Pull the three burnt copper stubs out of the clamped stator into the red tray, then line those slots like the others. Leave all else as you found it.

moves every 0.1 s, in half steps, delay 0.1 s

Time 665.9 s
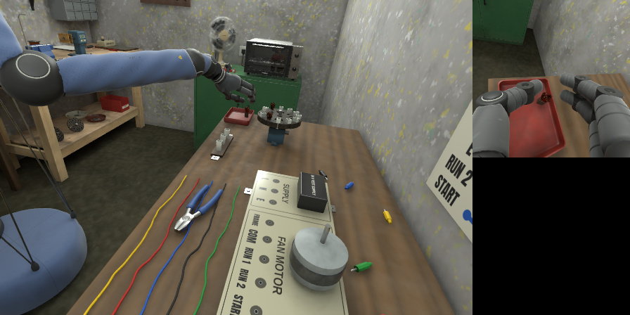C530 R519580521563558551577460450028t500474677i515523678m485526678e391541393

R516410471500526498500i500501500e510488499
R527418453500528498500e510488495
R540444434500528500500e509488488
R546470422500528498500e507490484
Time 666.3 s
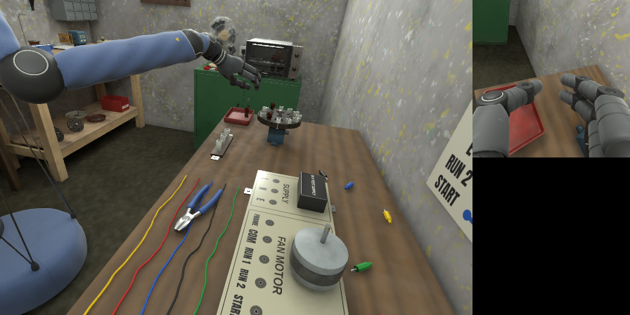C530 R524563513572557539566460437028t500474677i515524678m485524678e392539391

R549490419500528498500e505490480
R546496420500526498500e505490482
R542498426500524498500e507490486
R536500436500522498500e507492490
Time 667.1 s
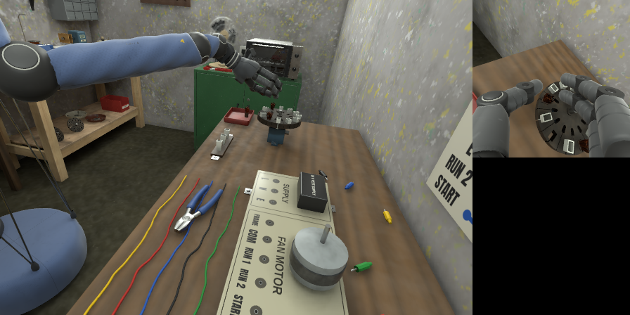C530 R541564485581556516544460420028t500474677i515524678m485524678e394535384

R500512492
hold
hold
hold
R498504504t500506500i500495500m500495500
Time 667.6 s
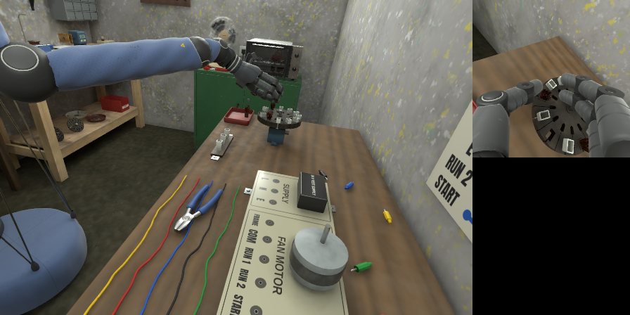C530 R541566483581557515543460419028t500474677i515524678m485524678e393536384

R498512504500500498500
R498518504t500506500m500495500
R498518502t500506500i500495500m500495500
R496514502t500505500i500495500m500495500
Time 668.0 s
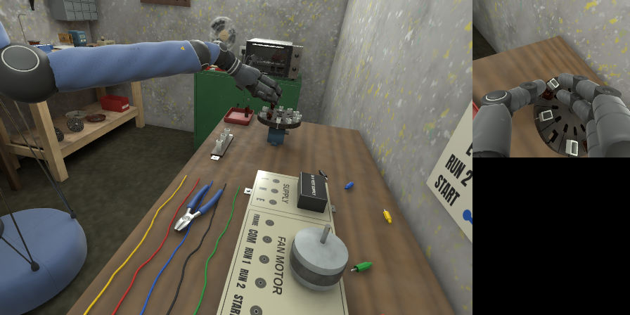C530 R541569483581556516543460419018t500480677i515520678m485520678e393536384

R496508502t500506500i500495500m500499500
Rt500500499i500495500
Ri500495500m500500499
Ri500495500
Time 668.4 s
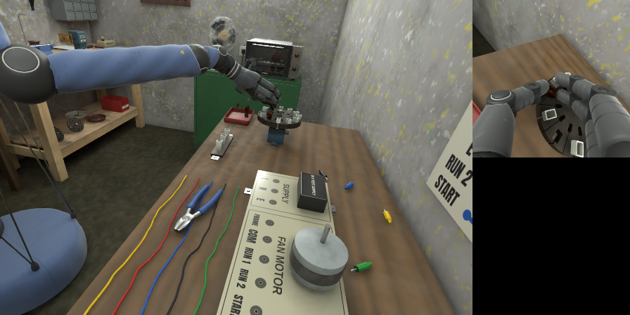C530 R541571484581556516543460419010t500485677i515514678m485520679e393537385

Ri500495500
Ri500495500
Rt500505498i500497498m500495498
Rt500509497i500495497m500491497
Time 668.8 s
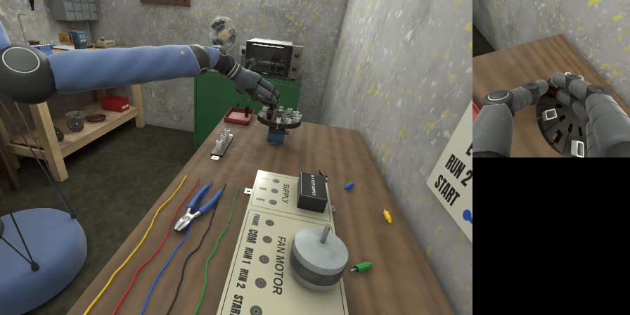C530 R541572483581556516543460419009t500483676i515509678m485520678e393537385

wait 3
Rm500491498
hold
R498492502i500499500m500491497
R498488502
R498480502e508492500
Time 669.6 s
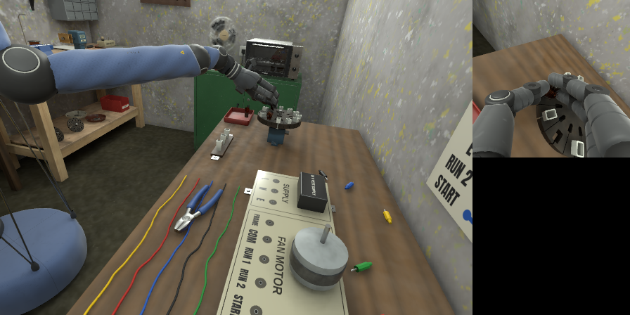C530 R541572484581556515543460419003t500486676i515504675m485519678e393537385

R498468502t500510496i500498499m500490496
R496448502t500512495i500496499m500488496
R490442505t500513494i500496498m500486495
R475444525498502500500m500485495
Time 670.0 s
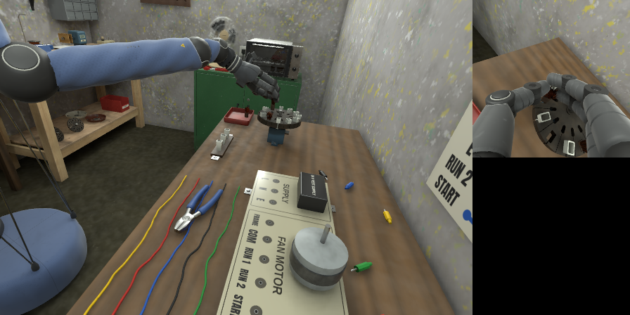C530 R541564484582556516543460419001t500487675i515501675m485520678e394536384

R459452546498506500500i500496498m500484494e509496523
R442470569500508500500t500513494m500483493e508498531
R431488580500510500500t500515493i500495498m500481493e508500536
R425498586500510500500t500517492i500494497m500480492e510500541
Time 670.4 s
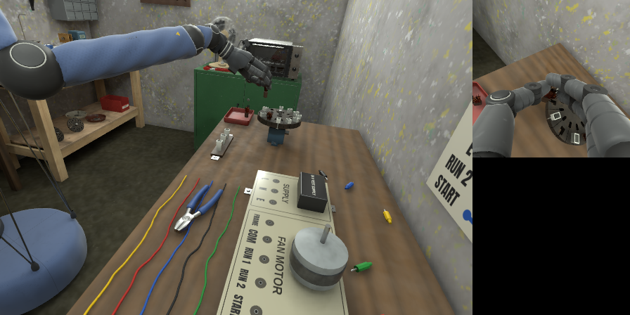C530 R532557494582556512540460418000t500487675i515500674m485520678e395535387

R425502586500510500500e516494543
R429520580500510500500e518490543
R436540573500510500500
R453560556498510500500
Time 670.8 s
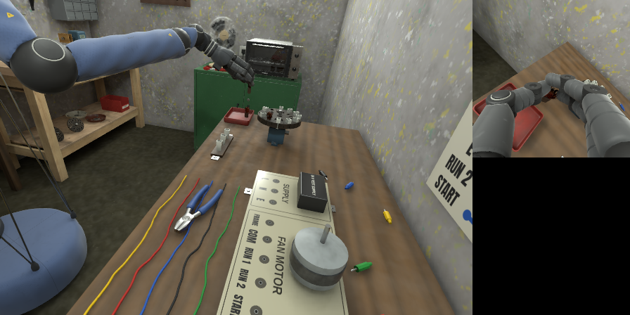C530 R518560511583556506534460415000t500488675i515499674m485520678e398534395

R470572536498508500500
R485572519500506500500
R489564509500504500500e495510520
R494552504500504500500e495508514
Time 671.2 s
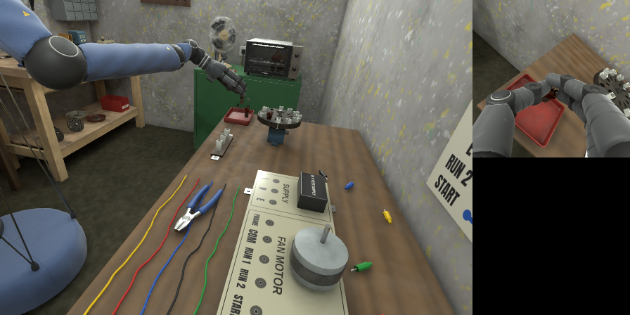C530 R513575518583556502529460413000t500488675i515499674m485520678e399534402

R498538500e493508512
R496520502
hold
hold
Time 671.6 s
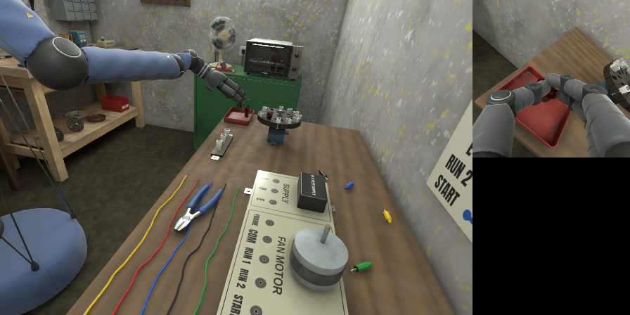C530 R513582518583556500528459413000t500488675i515499674m485520678e399534404

hold
R498516500
R498532500
R496536500
R496526500500498500500
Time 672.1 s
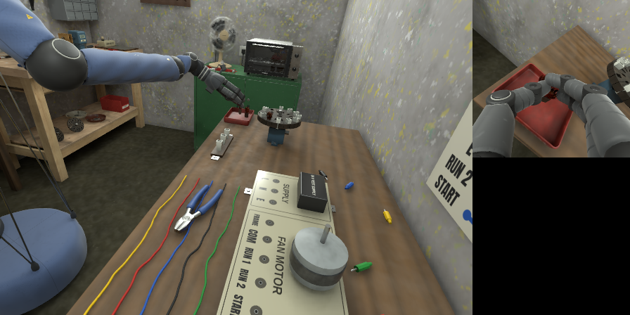C530 R513586518583556500528459413000t500488675i515499674m485520678e398536405

R496512502
R498502500
Rt500516493m500479491
hold
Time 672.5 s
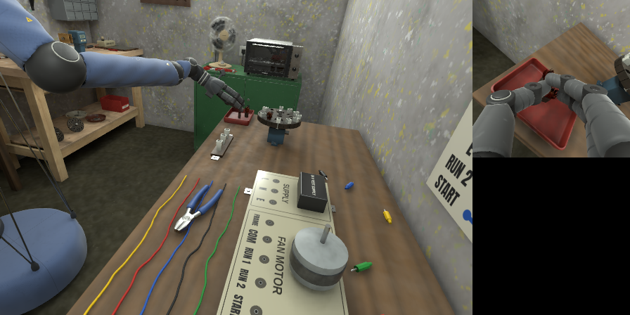C530 R512590518583556501529460413000t500488675i515499674m485520678e397537405

Rt500512495i500496498m500484494
R498500500t500504498i500499499m500494498
R498502500t500499500i500501500m500501500
Rt500498500i500502500m500502500
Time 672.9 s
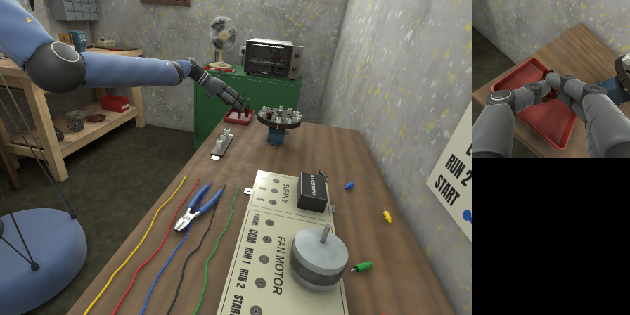C530 R512590518583556501529460413001t500487675i515500674m485521679e397537405

R498502500t500497500i500503500m500502500
Rt500496500i500504500m500503500
R498492502t500489501i500518503m500507500
R498480502i500519503m500505499
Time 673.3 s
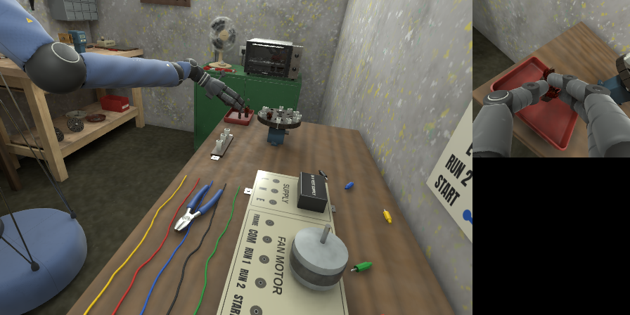C530 R512591517583556501529460413008t500483675i515504674m485524679e396537405

R498464500500502500500i500517503m500500499e506492496
R498444498500504500500m500497500e512486497
R500426496500508500500m500497500e516482503
R505410488500518502500i500502501e523474515
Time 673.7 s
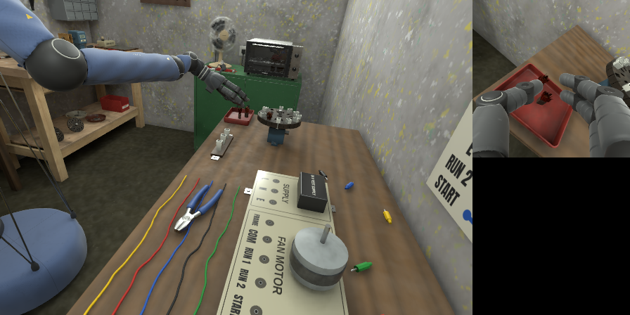C530 R513583517583556500527460413027t500475676i515523677m485526678e398535404

R509402476500530502500e535460524
R518408455500536502500
R528428431500538502500
R537458410500540500500
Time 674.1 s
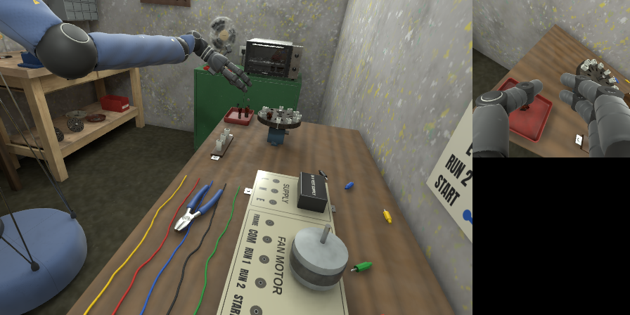C530 R516565509580557484509461409028t500474676i515524678m485525678e405527406

R540482400500540500500
R542496396498540502500
R542498396498540502500
R542498396498540502500
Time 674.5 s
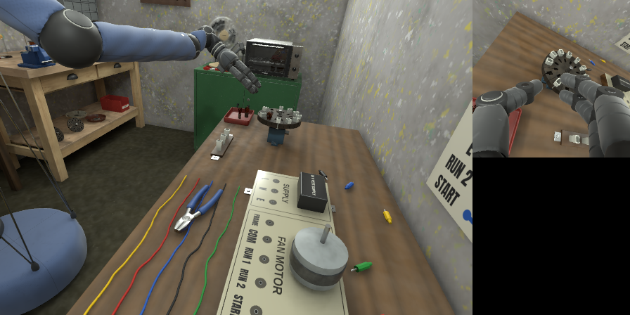C530 R524561488573558463484461409028t500474676i515524678m485525678e409521404

R540498398500540502500
R537498406500536502500
R533500416498532500500
R526502429498524500500
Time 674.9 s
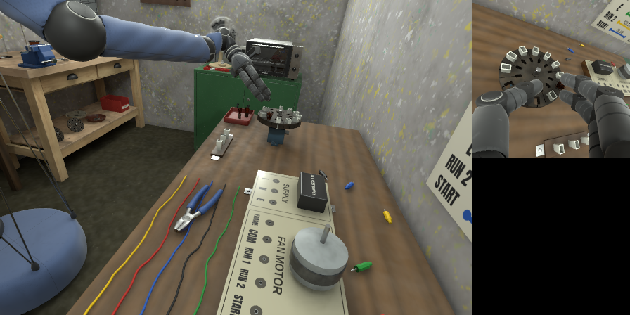C530 R532562467560559445462461416028t500474676i515524678m485525678e412517405

R519508443500518500500
R512516461500510500500
R507518478500506500500
R500512492
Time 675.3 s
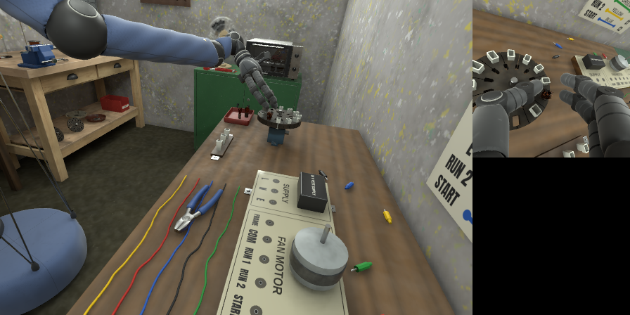C530 R536565456553559439453460421028t500474676i515524678m485525678e413515406

hold
hold
hold
hold
R500504500498500498500t500503500i500495500m500496500
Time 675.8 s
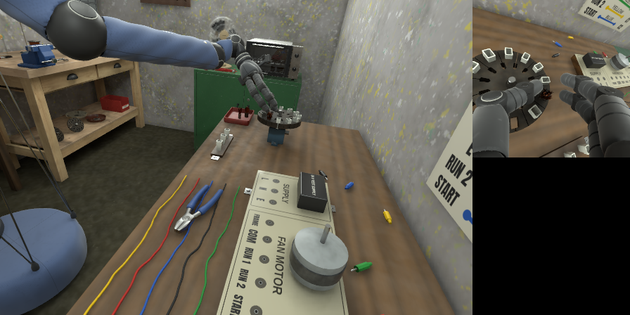C530 R536566455552559438452460422028t500474676i515524678m485525678e412516406

R500512500t500504500m500495500
R498518502t500504500i500495500m500495500
R498516502t500504500i500495500m500495500
R498512500t500504500i500495500m500495500
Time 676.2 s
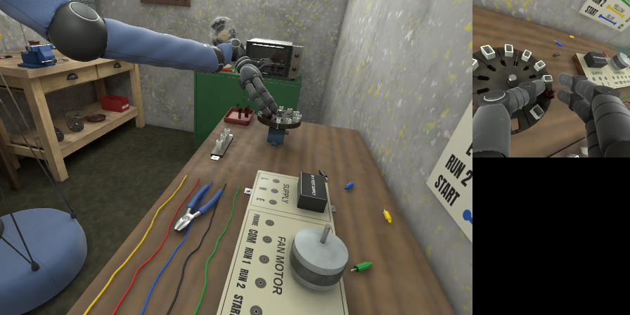C530 R537570455553558438452460422019t500478676i515519678m485520678e412517407

R498506500t500504501i500495500m500499500
R498502502500498500500t500504501i500494500
Rt500505500i500494500m500501499
Rt500506500i500494500
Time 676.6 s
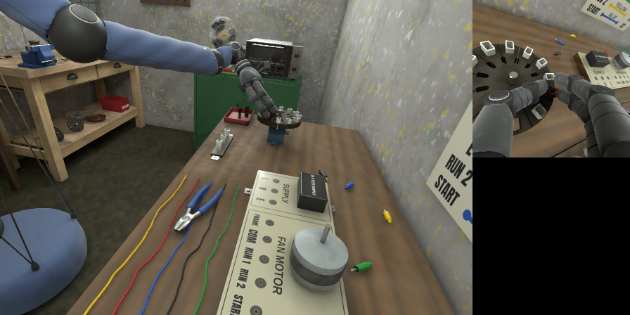C530 R537571455553558438452460422011t500483677i515513678m485520679e411518408

R496496500t500503500i500495500
Rt500507497i500495498m500492498
Rt500514493i500491495m500486496
Rt500520489i500487492m500481493
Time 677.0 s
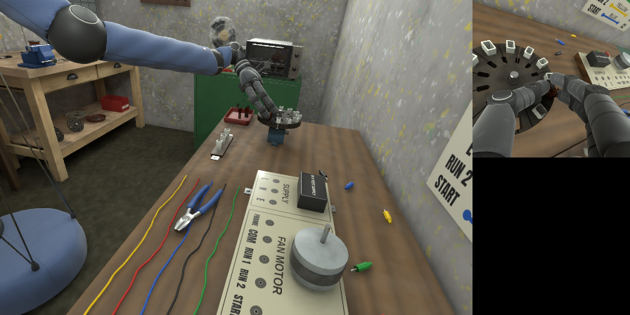C530 R537572455553558438453460421004t500486677i515506677m485520678e411518408

Ri500490495m500483494
Rt500520490i500493497m500482493
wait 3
R496490500
R496486500
R496478500
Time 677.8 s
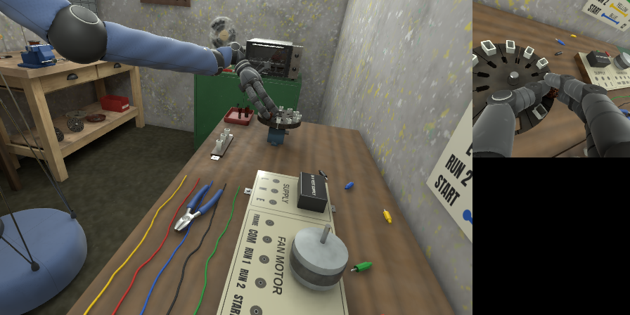C530 R537572455553558438453460422000t500487676i515499674m485519678e411518408

R496464500
R494450502t500517492i500497498m500483494
R493442510500496498500t500511495i500501500m500487496
R482442529498486500500t500507497i500503501m500489497
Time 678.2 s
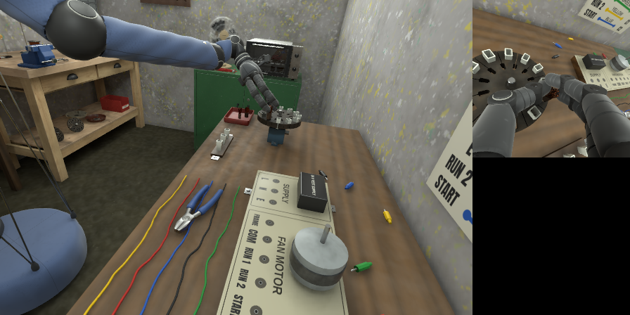C530 R536564455554558439453460421000t500488676i515500674m485520678e412516406

R467450552498476500500
R456470572500468500500t500509496i500500501m500487495
R449486583500464500500t500512495i500498499m500485495
R445496587500462500500t500514494i500496498m500483494
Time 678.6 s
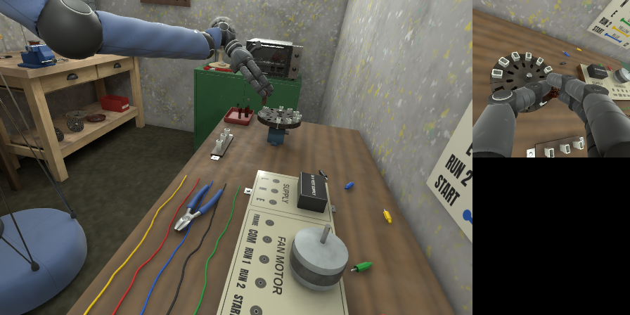C530 R530557467564558450468460414000t500488676i515502675m485520678e413514399

R447496589500460498500t500515493i500495498m500482494e475536483
R447498587500460500500t500517491i500494497m500480492e473540484
R447496587500460500500t500518491i500493497m500479492
R447500587500460500500
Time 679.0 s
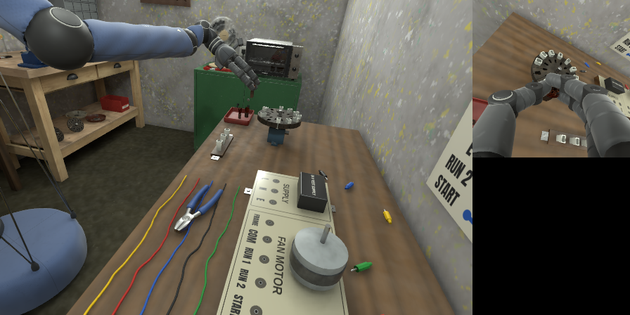C530 R520557486576558469493459409000t500489676i515500674m485520678e409520395

R447504587500460500500
R449520583500460500500
R454538574502460500500
R467560554502462498500e442566491
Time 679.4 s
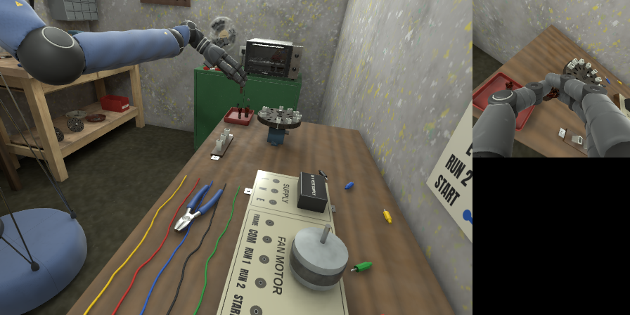C530 R510560505581558491520459411000t500489676i515499674m485520678e402529395

R478576535500464498500e443558481
R487576515500470498500e449548479
R492570506502476500500e455540480
R496556502502484500500
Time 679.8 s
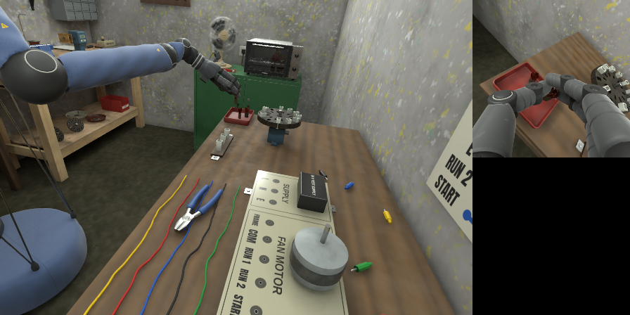C530 R507575512581558510539459418000t500489676i515499674m485520678e392540393

R498542500
R498522500t500515493i500496498m500480492
R498508500500498500500t500509496i500501500m500485494
Rt500506498i500503502m500487496
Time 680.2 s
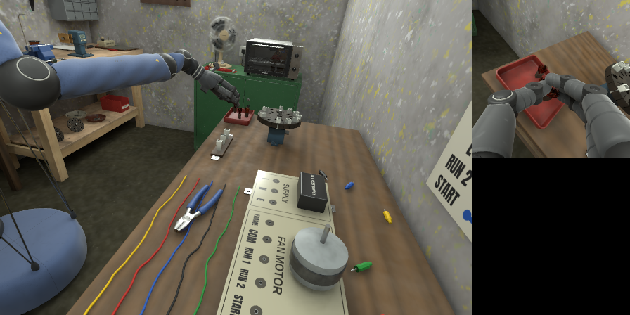C530 R506582512580558514543460419000t500489676i515500674m485520678e388543391

Ri500502501
R498498500
R498512502m500488496
R496528504
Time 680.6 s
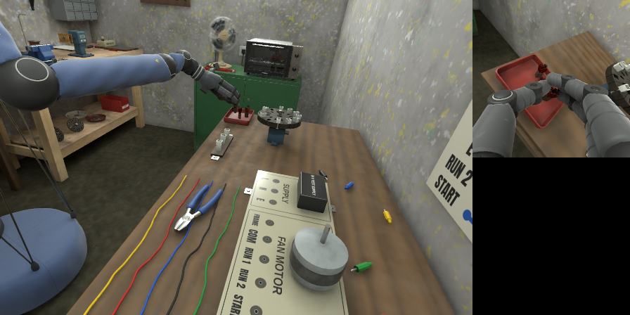C530 R506583511580558515544460420001t500488676i515502675m485520679e388543391

R494532506
R496524504502500498500
R498512500e500500502
R496504500e502498500
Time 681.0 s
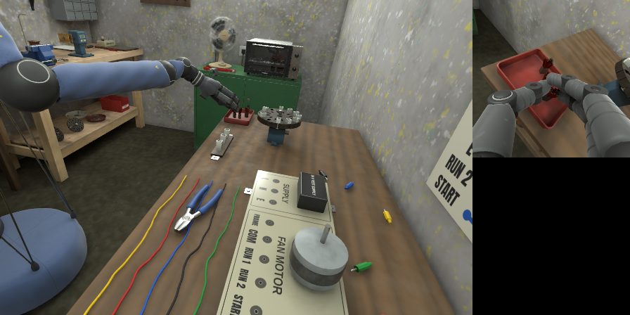C530 R506589512580558515544460419001t500488676i515502675m485520679e386545392

hold
hold
R498498502t500506498m500491497
R498500502t500502499m500497499
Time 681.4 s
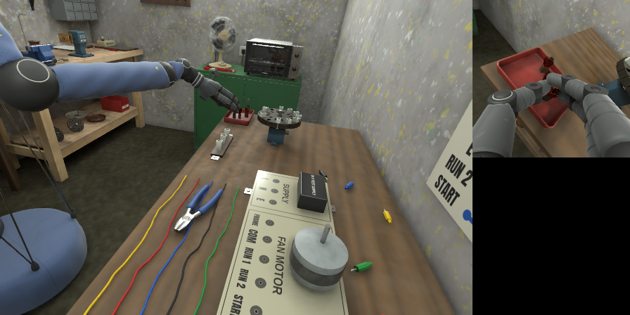C530 R506590512580557515544460419001t500487676i515502675m485520679e387544391

Rt500499500i500501500m500501500
R498498500t500498500i500502500m500502500
Rt500497500i500504500m500503500
R498494500t500496500i500505501m500504500
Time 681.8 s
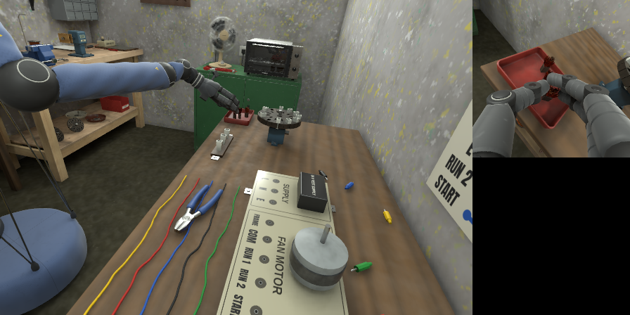C530 R506590512580557515544460419005t500485677i515503675m485522679e387544391

R498482502t500488499i500519502m500511499
R496468500t500488500i500520503m500508500
R495454488498498500500m500503500
R494448470498492500500i500508501m500497500e492498462
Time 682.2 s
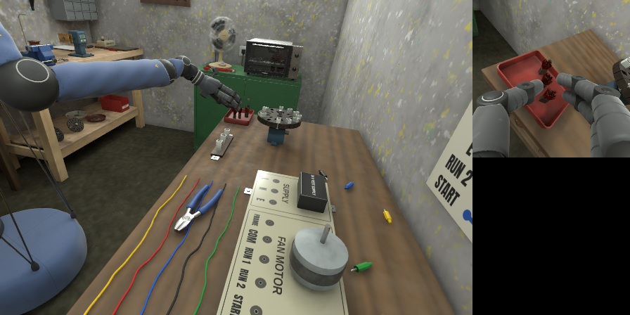C530 R506586512580557516544460419029t500474677i515520677m485531678e387544391

R491460441500482500500t500499500e476502427
R489478415498470500500i500502501e460502398
R485490403498464500500i500502500m500498500e456494383
R485494401498462500500i500501500e466478382
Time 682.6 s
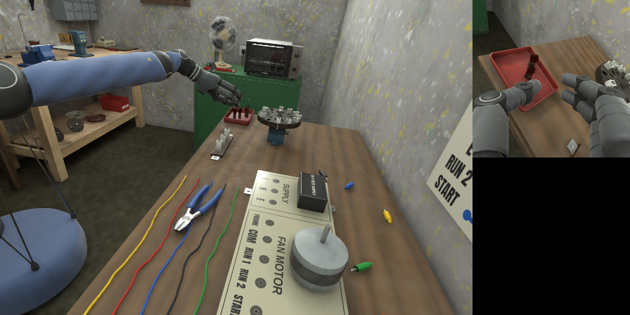C530 R504580499577558526555459428032t500472677i515526678m485527678e382544377

R485498401498460500500e476462383
R485498401498460502500e482448385
R485498403498458502500e488438391
R485496401498458502500e491432399
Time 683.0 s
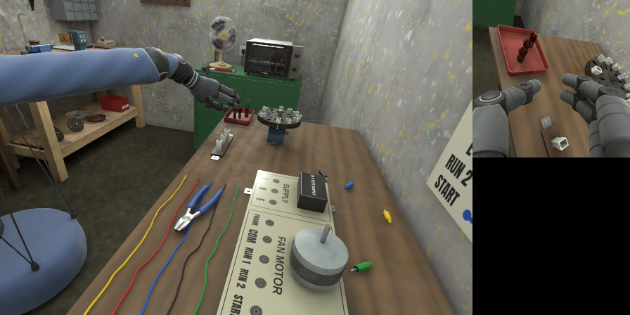C530 R501579479568558545573458446032t500472677i515526678m485526678e376537352

R485498401498460502500e493430407
R487498401498460502500e497430418
R487498401498460500500e498430428
R487496403498460500500
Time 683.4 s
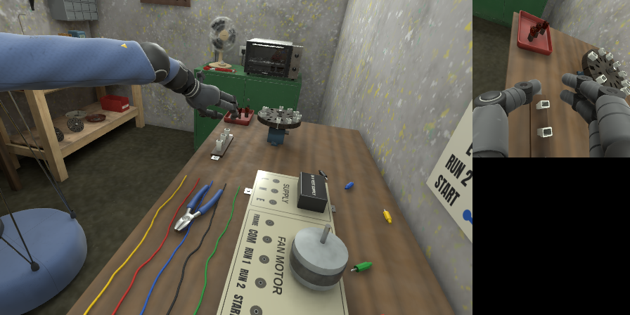C530 R498580459552560561585457469032t500472677i515526678m485526678e374523333

R487498407498462502500
R489502415498464502500
R490508429498472502500
R491512443500480502500
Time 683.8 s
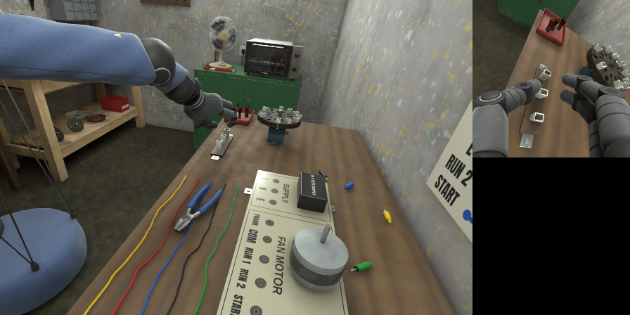C530 R495580441535561571590457492032t500472677i515526678m485526678e373511322

R492516462500488500500
R495518476
R494512492
hold
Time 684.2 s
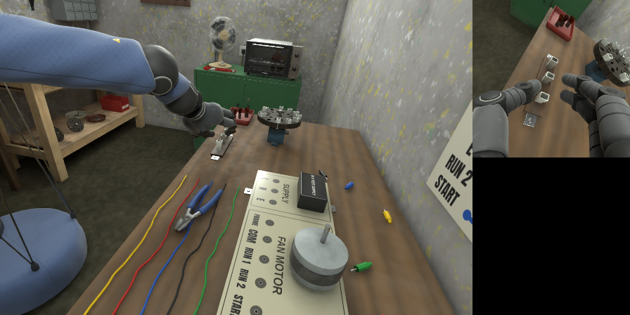C530 R494584433530561573590457499032t500472677i515526678m485526678e373508319

R498498502
hold
hold
hold
R498506500500498500500t500505500i500495500m500494500
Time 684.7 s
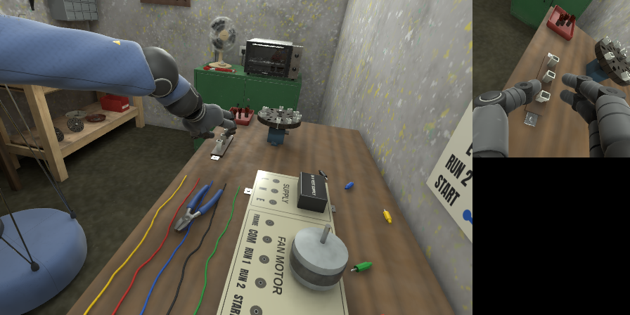C530 R493585433530561573590457499032t500472677i515526678m485526678e373508319

R496516500
R496522500500498500500t500505500i500495500m500494500
R498522500t500505500i500495500m500494500
R498516500t500505500i500495500m500494500
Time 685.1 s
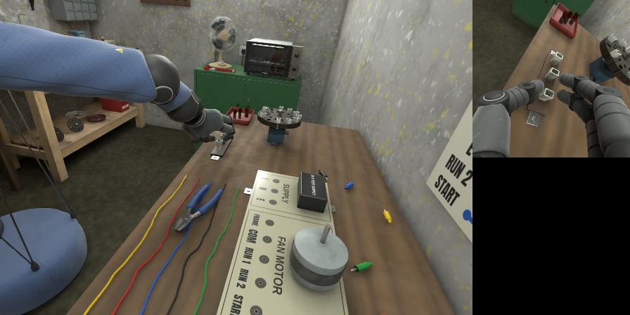C530 R493589433529561574590457500021t500477677i515521678m485520678e373509320

R496510500t500505500i500495500m500494500
Rt500505500i500495500m500494500
Rt500500499i500495500m500499499
Rt500499500i500495500
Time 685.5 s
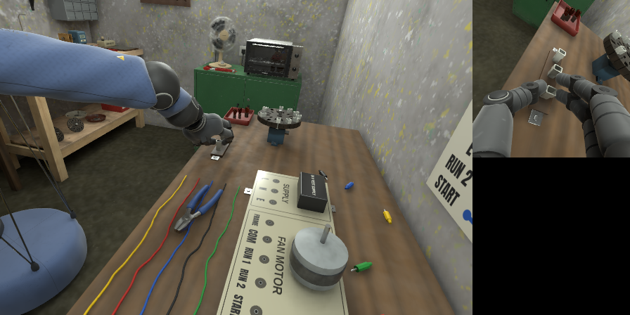C530 R493591433529561574590457500012t500482677i515515678m485516680e373510321

R498498502i500495500
Ri500495500
Ri500495500
Rt500504498i500499499m500497499
